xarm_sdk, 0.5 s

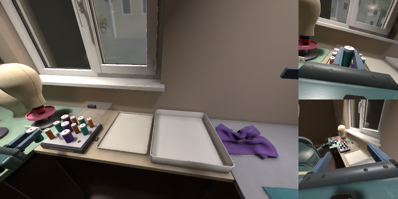R 235 -274 430, 58 81 -7, 81 -57 17, 110. L 456 438 169, 96 -23 14, -24 -97 0, 27. Base. Camera 119 -9 492, 86 -9 -50, -10 -99 0
right.set_servo_cartesian([234.8, -274.1, 429.7, 112.7, -79.5, 122.0])
right.set_gripper_position(850)
left.set_servo_cartesian([456.5, 437.8, 168.7, -0.7, -81.9, 167.0])
left.set_gripper_position(212)
base.move(0.0, 0.0, 0.0)

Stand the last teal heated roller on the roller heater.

right.set_servo_cartesian([234.9, -274.2, 429.7, 112.7, -79.5, 122.0])
left.set_servo_cartesian([519.6, 421.8, 151.3, -0.3, -81.9, 166.7])
left.set_gripper_position(9)
base.move(0.1, 0.0, 0.0)
